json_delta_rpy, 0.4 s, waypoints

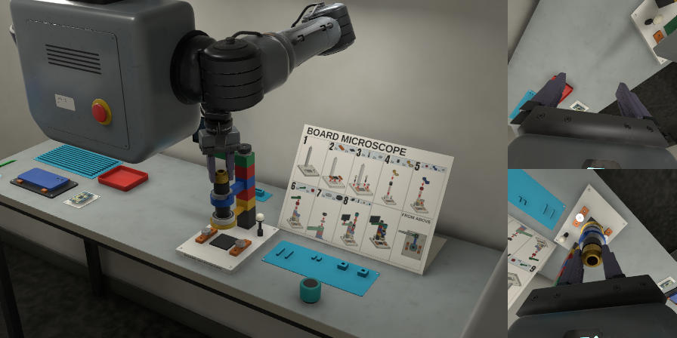R 323 6 212, 0 0 -100, -76 65 0, 35. L 454 276 237, 0 0 -100, -83 -56 0, 94. Base. Camera -789 -844 914, 74 50 -44, 55 -83 -2

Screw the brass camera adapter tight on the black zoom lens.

{"right": {"position": {"x": 0.6, "y": -0.3, "z": -0.2}, "rotation": {"roll": 0.0, "pitch": 0.0, "yaw": 53.0}, "grip": 0.54}, "left": {"position": {"x": 0.2, "y": -0.3, "z": 0.0}}, "base": {"forward": 0.1, "left": 0.0, "turn_left": 0.0}}
